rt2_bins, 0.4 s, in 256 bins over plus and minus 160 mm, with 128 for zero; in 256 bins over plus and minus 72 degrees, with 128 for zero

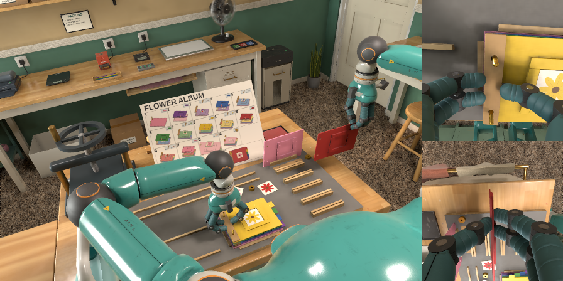R 444 -390 1085, 1 0 -100, -100 1 -1, 0, tips 0 -7 145, 12 7 146, -12 6 146. L 375 83 922, -1 -3 -100, 0 -100 3, 14, tips 0 16 129, 12 -15 131, -12 -15 131. Base. Camera -157 262 1638, 78 -23 -59, -35 -93 -10

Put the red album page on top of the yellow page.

0 122 158 129 135 138 118 255 128 128 128 128 128 128 128 128 128 128 128 127 128 128 128 218 128 131 129 128 125 128 128 125 129 128 128 128
